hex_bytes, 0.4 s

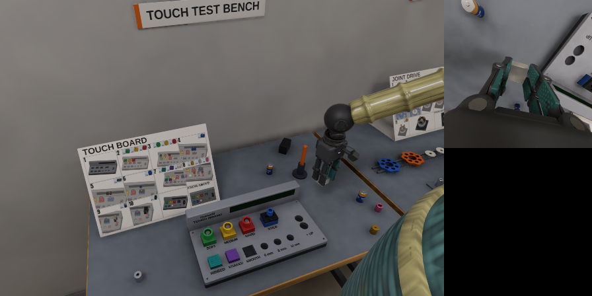R 343 674 718, 1 100 1, -85 1 -52, 33. Base. Camera 799, -1 61 79, 100 1 0

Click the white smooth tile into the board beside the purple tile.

9BBC6A7E68037F38E1FFF800800800
